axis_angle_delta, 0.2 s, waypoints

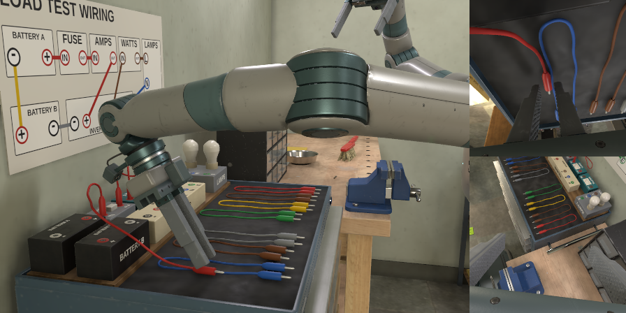R 391 -315 428, 33 55 -77, 86 -51 0, 128. L 607 421 32, -50 2 -87, -2 -100 -1, 21. Base. Camera 362 1097 344, 26 -94 -20, -96 -27 -1

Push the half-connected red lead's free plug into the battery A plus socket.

right position: 0.0 0.0 0.0
left position: 0.0 0.0 -1.1; rotation: 0.01 -1.00 0.04 0.2
base: 0.0 0.0 0.0
